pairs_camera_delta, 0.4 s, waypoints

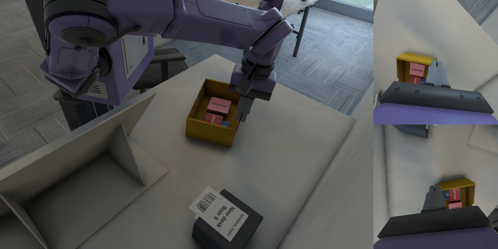R 140 -25 616, -9 74 67, -95 -27 17, 2. L 242 -250 853, -6 67 74, 96 25 -14, 2. Base. Camera 596, 5 -71 -70

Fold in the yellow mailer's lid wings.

R: position x=-16 y=-8 z=+7 rotation rx=-1.6 ry=+13.2 rz=+12.7 grip=-2 | L: position x=-18 y=-1 z=+1 rotation rx=+1.4 ry=-12.5 rz=-12.7 grip=-2 | base forward=+0 left=+0 turn_left=+0.0
